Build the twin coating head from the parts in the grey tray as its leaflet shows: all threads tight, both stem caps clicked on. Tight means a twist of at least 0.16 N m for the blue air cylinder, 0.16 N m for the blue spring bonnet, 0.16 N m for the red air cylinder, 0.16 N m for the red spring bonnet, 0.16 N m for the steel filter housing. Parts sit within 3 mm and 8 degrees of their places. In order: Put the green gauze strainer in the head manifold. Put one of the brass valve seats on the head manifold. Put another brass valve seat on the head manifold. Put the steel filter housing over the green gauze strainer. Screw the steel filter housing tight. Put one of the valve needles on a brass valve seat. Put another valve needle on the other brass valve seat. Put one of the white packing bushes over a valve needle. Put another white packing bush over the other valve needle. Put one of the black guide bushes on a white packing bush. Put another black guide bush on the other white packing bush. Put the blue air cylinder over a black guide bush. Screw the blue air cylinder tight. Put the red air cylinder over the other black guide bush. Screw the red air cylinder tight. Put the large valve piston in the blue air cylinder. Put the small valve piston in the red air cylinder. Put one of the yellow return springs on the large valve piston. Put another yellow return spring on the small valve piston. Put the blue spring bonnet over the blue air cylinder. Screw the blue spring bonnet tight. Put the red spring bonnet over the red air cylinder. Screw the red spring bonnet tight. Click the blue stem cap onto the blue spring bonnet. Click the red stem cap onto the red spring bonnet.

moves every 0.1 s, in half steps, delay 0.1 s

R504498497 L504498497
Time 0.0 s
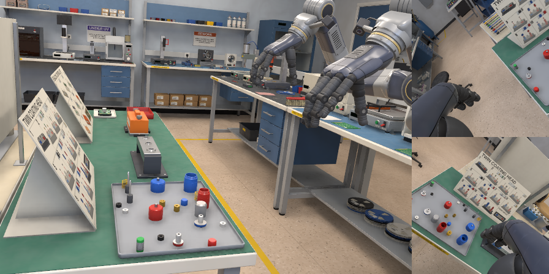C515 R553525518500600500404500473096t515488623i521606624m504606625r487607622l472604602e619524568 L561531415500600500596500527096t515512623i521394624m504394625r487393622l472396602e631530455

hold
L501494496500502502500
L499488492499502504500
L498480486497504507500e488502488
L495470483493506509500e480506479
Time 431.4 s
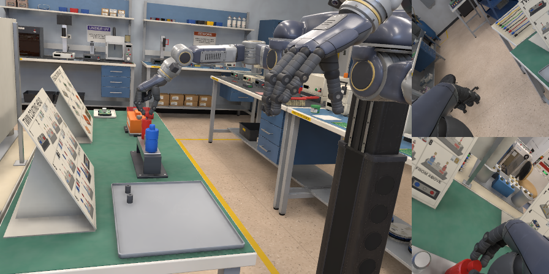C515 R454568583500600500400500490010t515534624i524559625m506559624r490543556l478542551e549510622 L538521388500600500597500526096t515512623i521394624m504394625r487393622l472396602e623517378

R504512501
R502510500
R502510500
R502512500
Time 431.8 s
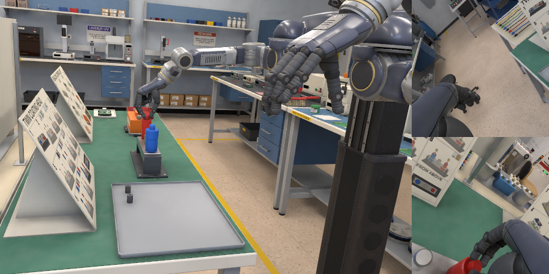C515 R454571583499600500400499490010t515534624i524559625m506558625r490543556l478542551e550512622 L538521388500600500597500526096t515512623i521394624m504394625r487393622l472396602e623517378

R502514502
R502514502
R502512500
R502506500
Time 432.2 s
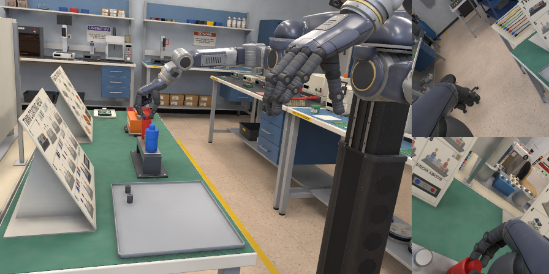C515 R454571583499600500400499490010t515534624i524558625m506558624r490543556l478542551e550513622 L538521388500600500597500526096t515512623i521394624m504394625r487393622l472396602e623517378

R502502502
R502496500
R502492500
hold
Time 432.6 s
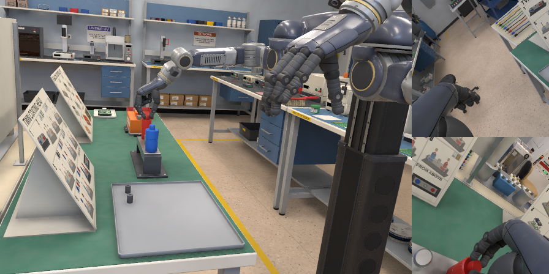C515 R454571583500600500400500490010t515534624i524558625m506558625r490543556l478542551e550512622 L537521388500600500597500526096t515512623i521394624m504394625r487393622l472396602e623517378

hold
hold
R502494500
R502498500
hold
hold
hold
R502498500
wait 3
Rt502520493
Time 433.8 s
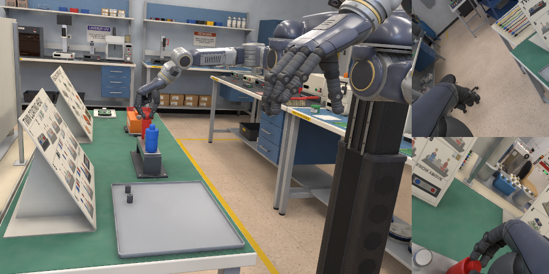C515 R454571583500600500400500490011t515533624i524559625m506558625r490543556l478542551e550512622 L538521388500600500597500526096t515512623i521394624m504394625r487393622l472396602e623517378

Rt501510497i499495498m500496498
Rt500499500i500501500m500501500
Rt500499500i500502500m500502500
Rt500498500i500503500m500503500
Rt500497500i500503500m500503500
Rt500496500i500503500m500503500
Rt500498500i500503500m500503500r500499501l500499501
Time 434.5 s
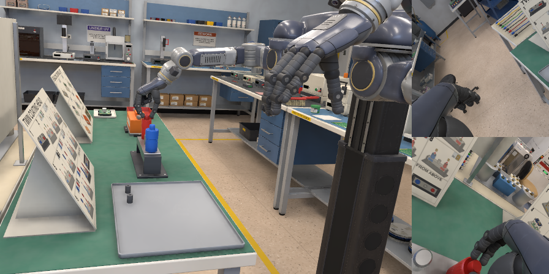C515 R454571583500600500400500490017t515530624i525562625m506562625r490543556l478542551e550512622 L538521388500600500597500526096t515512623i521394624m504394625r487393622l472396602e623517378

Rt500501500i499501500r500499502
R502492502t500493500i499509500m500509500r500498506l501498505
R502480500t500492500m500509500r500499504l501499503
R504460499i500507500r500499507l501499506
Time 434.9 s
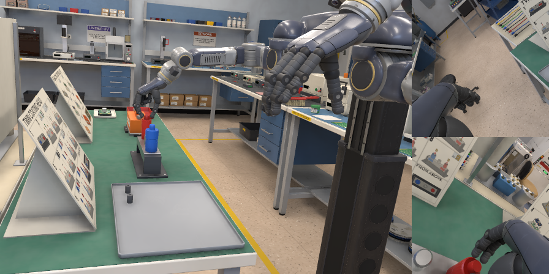C515 R454570583500600500400500490024t515528624i524566625m506566625r490542558l478541553e550512622 L538521388500600500597500526096t515512623i521394624m504394625r487393622l472396602e623517378

R504442501
R513432504r500499503l500499504e510464500
R525426506r500500502e525458502
R545430513r500500501e541466503
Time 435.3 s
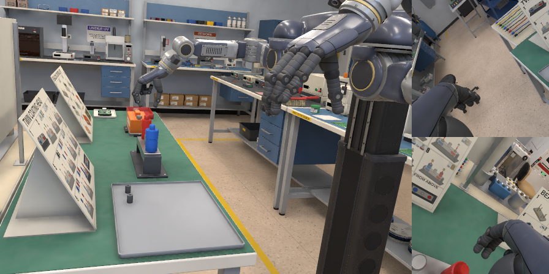C515 R454559583500600500400500490038t515521624i524573625m506573625r490540565l479539559e551507622 L538521388500600500597500526096t515512623i521394624m504394625r487393622l472396602e623517378

R562442518e560476504
R572452520e574482504
R576458519e575488499
R572462518e562540504
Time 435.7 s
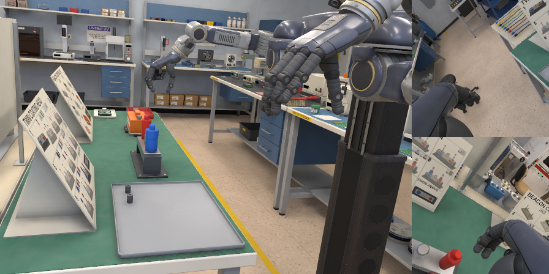C515 R466546587499600500400499490038t515520624i524573625m506573625r490540566l478539560e564500623 L538521388500600500597500526096t515512623i521394624m504394625r487393622l472396602e623517378

R566466517e529612505 Le500498500
R551474516e504622501
R535486512e497580496
R519492507e495538497
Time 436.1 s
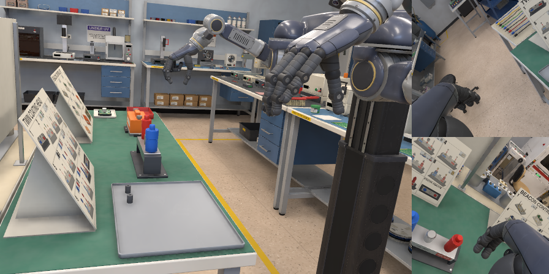C515 R480538590499600500400499490038t515520624i524573625m506573625r490540566l478539560e573517623 L538521388500600500597500526096t515512623i521394624m504394625r487393622l472396602e623517378

hold
hold
R502500500
Rt500499500i500502500m500501500
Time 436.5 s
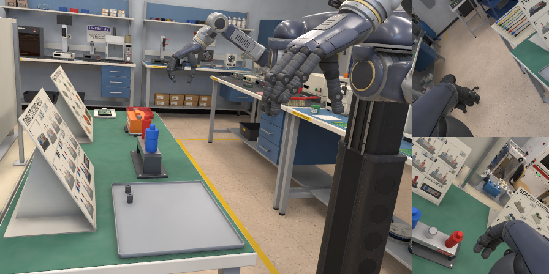C515 R483538591500600500400500490038t515520624i524573625m506573625r490540566l478539560e572522623 L538521388500600500597500526096t515512623i521394624m504394625r487393622l472396602e623517378

R496504501t500497500i500503500m500503500
R489510498e484514499
R474520492e463534496
R457532487e441552490
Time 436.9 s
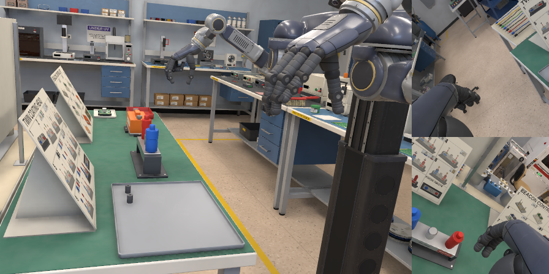C515 R481539591500600500400500490043t515518624i524576625m506576625r490540566l478539560e570523623 L538521388500600500597500526096t515512623i521394624m504394625r487393622l472396602e623517378

R442542483e435550487
R436548483
R434550481
R434550481
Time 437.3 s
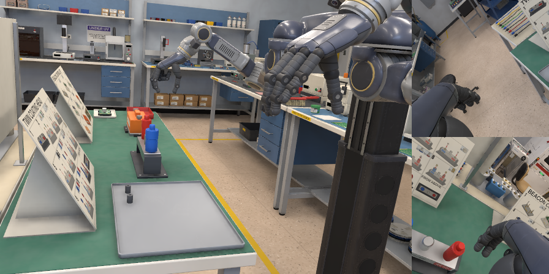C515 R468549587500600500400500490044t515518624i524576625m506576625r490540566l478539560e558533620 L537521388500600500597500526096t515512623i521394624m504394625r487393622l472396602e623517378

R442556483
R451564486e471522485
R466566490e485524486
R483562495
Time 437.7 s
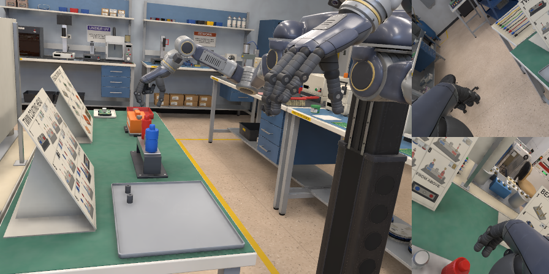C515 R455562583501600500400501490044t515518624i524576625m506576625r490540566l478539560e548537617 L538521388500600500597500526096t515512623i521394624m504394625r487393622l472396602e623517378

R496554499
R500544500
R502534502
R502528502
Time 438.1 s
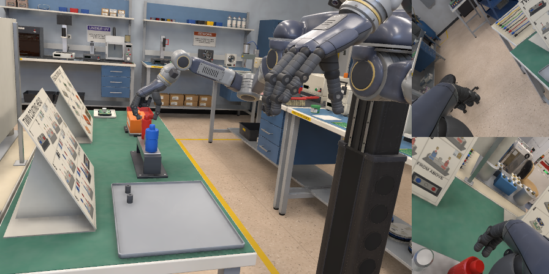C515 R453574583500600500400500490044t515518624i524576625m506576625r490540566l478539560e549543615 L538521388500600500597500526096t515512623i521394624m504394625r487393622l472396602e623517378

R502518502
hold
hold
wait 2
Rt500505500i500495500m500496500
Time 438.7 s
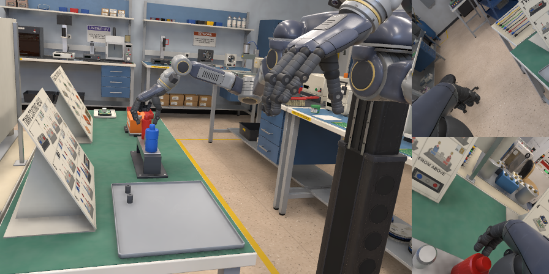C515 R454577583500600500400500490044t515518624i524576625m506576625r490540566l478539560e550546614 L538521388500600500597500526096t515512623i521394624m504394625r487393622l472396602e623517378

hold
Rt500505500m500496500
Rt500504500i500496500m500496500
Rt500504500i500496500m500496500
